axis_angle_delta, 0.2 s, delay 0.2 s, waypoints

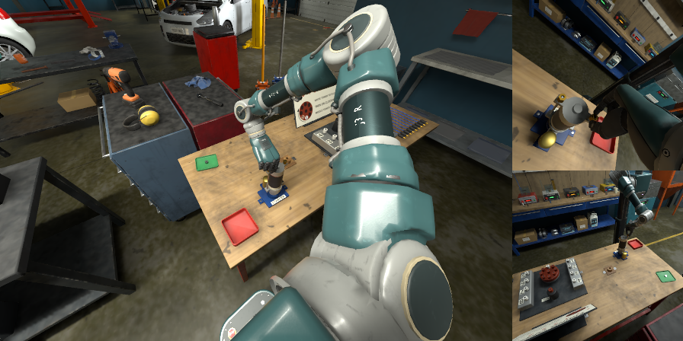R 413 -346 1062, -1 0 -100, -100 8 1, 6, tips 15 32 125, 16 60 126, 7 45 63, -10 43 56, -22 42 51. Base. Head -38 50. Camera 115 -52 1552, 50 -39 -77, -62 -79 0

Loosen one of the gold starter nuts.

position: 0.1 -0.1 0.0; rotation: 0.00 -0.01 -1.00 52.9; gripper: 1.5; thumb: 0.0 -0.5 0.0; index: -0.1 0.6 0.0; middle: 0.0 -0.1 0.5; ring: 0.0 -0.2 0.6; little: 0.1 -0.2 0.5
base: 0.0 0.0 0.0
head: 0.1 0.0
